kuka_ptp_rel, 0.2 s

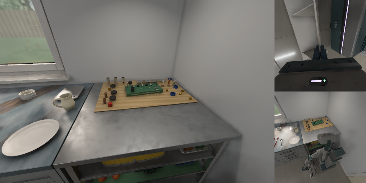R joints -94 102 15 48 -14 61 -75, -52 459 257, 0 -50 -87, 0 -87 50, 3. Torso joints 289. Base. Camera 13 138 1328, 87 -13 -48, -14 -99 0

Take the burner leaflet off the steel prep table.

PTP_REL {A1 -0.14, A2 -0.37, A3 -0.54, A4 0.46, A5 0.67, A6 -0.21, A7 -0.27}
GRIP(0.0)
SET_torso({t1 -7.8})
